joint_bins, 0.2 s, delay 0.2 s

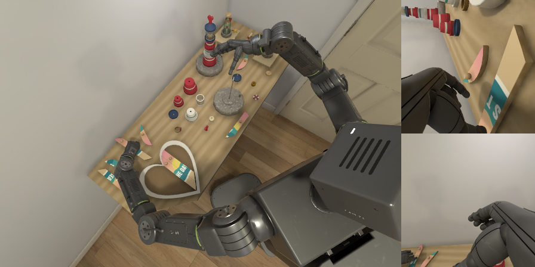R joints 67 33 -42 102 76 -63 60, 556 -15 1268, -12 77 -62, 97 21 7, 81, tips 13 -10 103, 18 89 104, 3 90 105, -11 90 102, -24 88 86. L joints 20 51 -21 61 98 -34 -110, 580 483 869, 57 33 -75, -51 86 0, 31, tips 12 -9 104, 12 -70 105, 6 -36 63, -8 -34 55, -18 -33 49. Torso joints 819. Base. Camera 167 244 1792, 32 -13 -94, -44 -90 -3

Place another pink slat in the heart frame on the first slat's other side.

128 128 128 128 128 128 128 255 128 128 128 128 128 128 128 128 128 128 128 128 128 128 128 134 118 131 110 133 124 110 83 128 124 128 128 131 128 128 128 128 128 128 128 128 128 128 128 128 128 128
